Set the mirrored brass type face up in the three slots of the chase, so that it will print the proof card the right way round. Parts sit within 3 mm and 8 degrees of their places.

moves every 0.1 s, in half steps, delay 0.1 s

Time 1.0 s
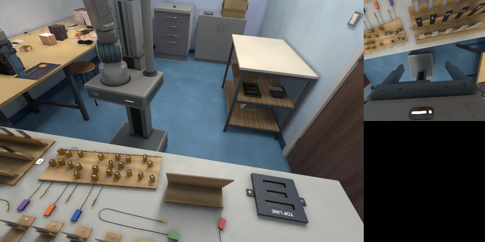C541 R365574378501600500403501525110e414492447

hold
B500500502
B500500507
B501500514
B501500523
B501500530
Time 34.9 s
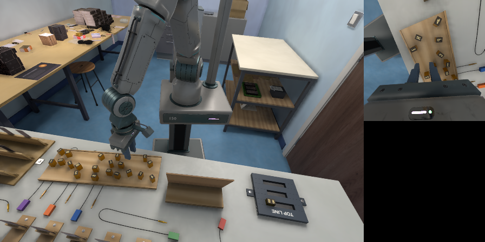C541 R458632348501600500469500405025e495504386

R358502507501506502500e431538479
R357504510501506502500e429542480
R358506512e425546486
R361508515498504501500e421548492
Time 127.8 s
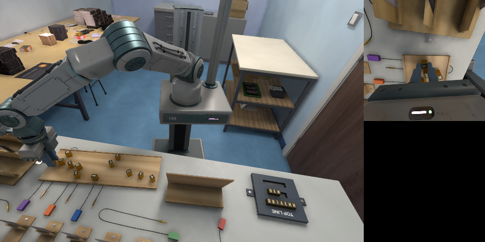C541 R392640341500600500495500600016e468541362

R503456501
R515464500
R533478501e533476497
R567488500500502500500
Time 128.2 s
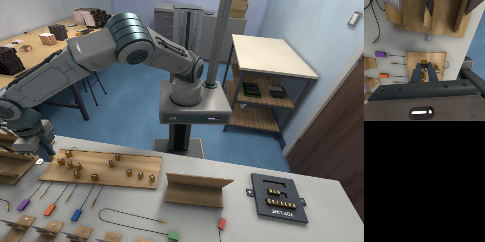C541 R393633341500600500495500600016e470536363

R597488499498502501500
R622488501497504499500
R633490501497504499500
R637494501497504499500
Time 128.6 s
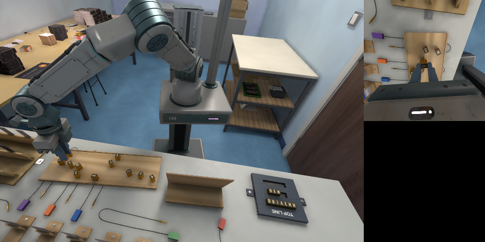C541 R408630341499600499496501600016e483527364

R639492501497504499500e596446527
R640494503497504499500e594452533
R639496501497504499500e590454539
R639496501497504499500e585456543
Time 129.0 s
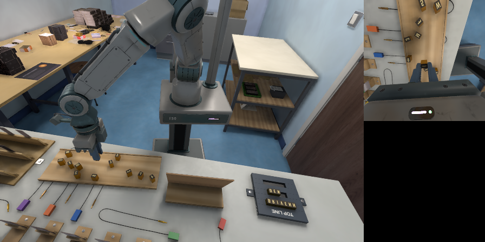C541 R439629342500600496499504600016e502515369

R638496499496504500500e580460547
R640496498496504500500e577466550
R640498498497504499500e574472554
R639498496497504499500e572478553
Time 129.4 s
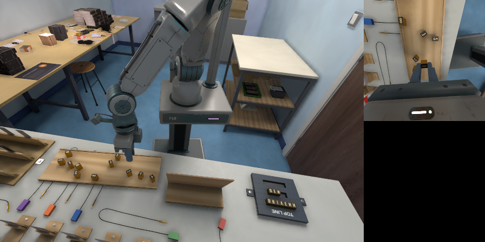C541 R467628342499600494502506600016e519507379

R638500494497504499500e569482551
R640500492496504500500e568486548
R639500490496504500500e568492548
R638500488497504499500e568498543
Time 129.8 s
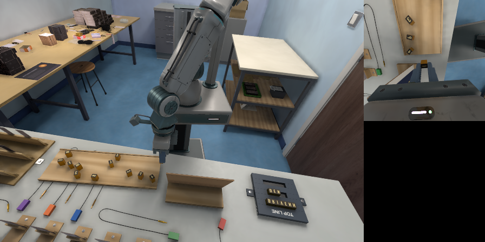C541 R495628341499600492505508600016e533503389

R640500487497504499500e569506541
R638500484497504499500e570510538
R639502481496504500500e574516537
R638502477496504500500e574524532
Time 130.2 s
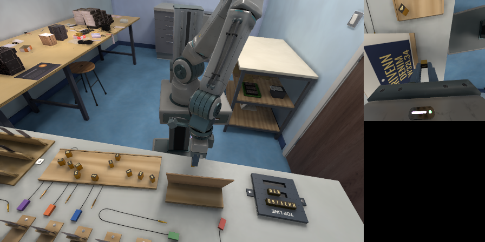C541 R522628339499599490508510599016e548504398

R638504477496504500500e575530529
R636504474e574536526
R637504469497504499500e572542522
R634506464497504497500e572550518
